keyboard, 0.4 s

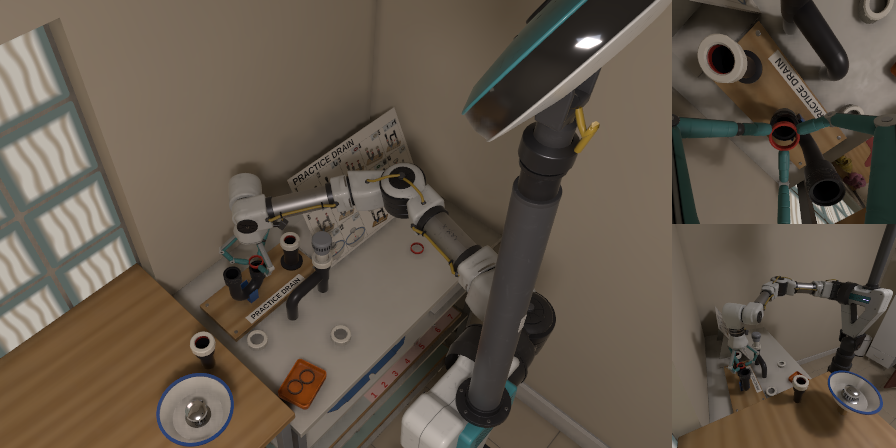R -208 1411 1016, 0 100 0, -40 0 -92, 35, tips 0 -24 166, 21 12 167, -20 11 167. Base. Camera 1522, 0 77 64, 100 0 0

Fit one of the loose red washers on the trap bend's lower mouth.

> d1 f17 e1 x15
